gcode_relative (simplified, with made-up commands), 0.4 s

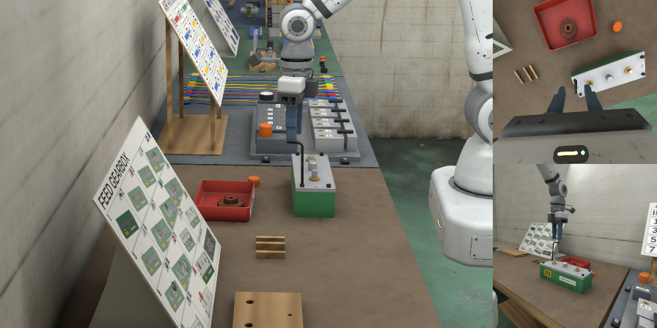R 471 33 186, 0 0 -100, -18 -98 0, 36. Base. Camera 408 1660 672, 9 -94 -33, -99 -10 1

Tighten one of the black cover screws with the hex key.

G91 G1 X-4.5 Y-1.5 Z-16.0 A1.1 B1.5 C-4.7 S26.4
